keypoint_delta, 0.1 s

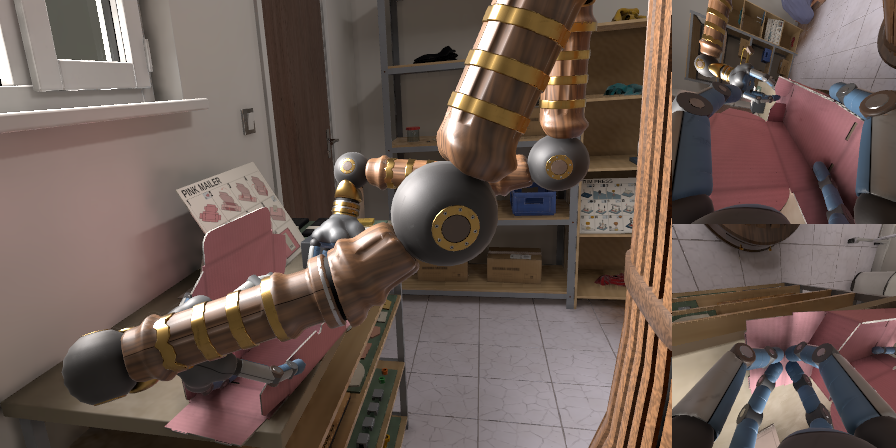R -44 428 1019, -24 90 -37, -86 -37 -36, 11, tips 0 -15 178, 16 0 179, 1 16 179, -17 1 180. L -164 365 760, 43 30 85, 73 43 -53, 167, tips 0 94 179, 90 0 180, 1 -92 179, -86 -2 180. Base. Camera 454, -2 25 97, 100 8 0

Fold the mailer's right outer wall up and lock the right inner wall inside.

R502508499517506506485493493t500482508i500501500m500500500r499499500 L500506502498496502503502498t500499500i500500500m500501500r492502499
